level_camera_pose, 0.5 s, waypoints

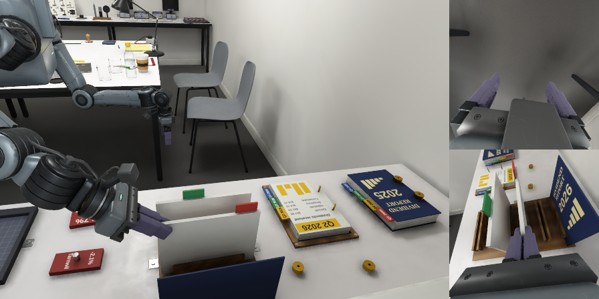R -98 418 387, 75 64 18, 23 0 -97, 8. L -254 676 1215, 0 100 0, 35 0 -94, 94. Base. Camera 1310, 3 52 86, 100 -5 0
R475604347575564518523500403008 L436669554500600500535500406094 B500500500

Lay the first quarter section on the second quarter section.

R481574347575564516512511401000
